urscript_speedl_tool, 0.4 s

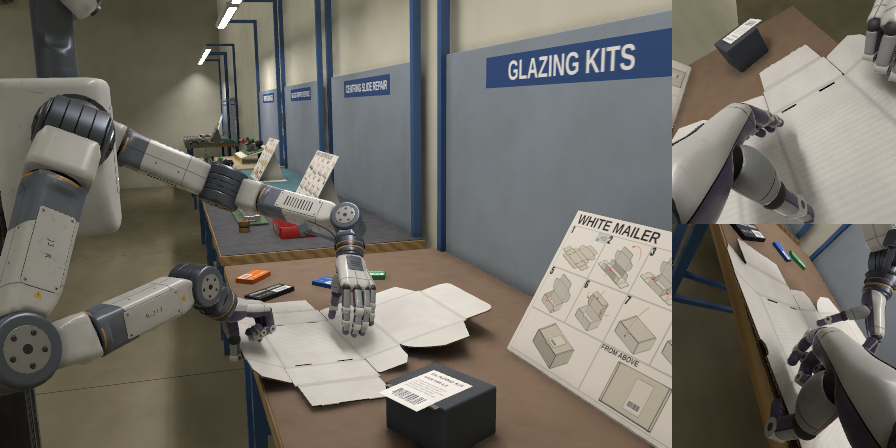R -173 459 1157, 20 97 13, 44 -21 87, 28, tips 16 17 106, 16 76 107, 6 43 74, -10 40 66, -21 39 60. L -4 438 1251, -21 97 -10, -29 4 96, 96, tips 15 11 123, 21 -106 124, 4 -107 125, -12 -107 122, -28 -104 102. Base. Camera 480, -1 18 98, 100 3 0

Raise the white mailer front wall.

speedl(in_tool([0.001, 0.000, 0.003, 0.00, 0.00, 0.00]), a=5) # right
rq_move(182) # right
set_thumb([0.000, 0.000, 0.000]) # right
set_index([0.000, 0.000, 0.000]) # right
set_middle([0.000, 0.000, 0.000]) # right
set_ring([0.000, 0.000, 0.000]) # right
set_little([0.000, 0.000, 0.000]) # right
speedl(in_tool([0.026, -0.015, 0.068, 0.04, 0.21, -0.01]), a=5) # left
rq_move(0) # left
set_thumb([0.000, 0.000, 0.000]) # left
set_index([0.000, 0.000, 0.000]) # left
set_middle([0.000, 0.000, 0.000]) # left
set_ring([0.000, 0.000, 0.000]) # left
set_little([0.000, 0.000, 0.000]) # left
set_base([0.000, 0.000, 0.000])
